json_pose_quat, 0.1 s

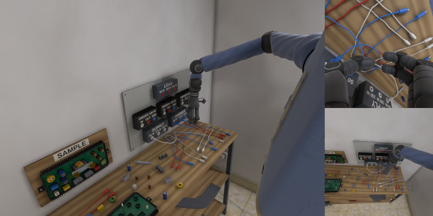R 708 -440 142, 4 12 -99, -75 66 5, 14, tips 0 -19 158, 15 17 160, -15 17 160. Base. Camera 113 538 750, 60 -70 -40, -77 -63 -6
{"arm": {"position": [0.708, -0.440, 0.142], "rotation": [0.043, -0.407, 0.911, 0.047], "gripper": 0.014, "thumb": [0.000, -0.019, 0.158], "index": [0.015, 0.017, 0.160], "middle": [-0.015, 0.017, 0.160]}, "base": [0.000, 0.000, 0.000]}

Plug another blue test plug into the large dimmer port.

{"arm": {"position": [0.678, -0.444, 0.143], "rotation": [0.019, -0.551, 0.832, 0.062], "thumb": [0.000, -0.020, 0.158], "index": [0.015, 0.017, 0.161], "middle": [-0.015, 0.018, 0.160]}}
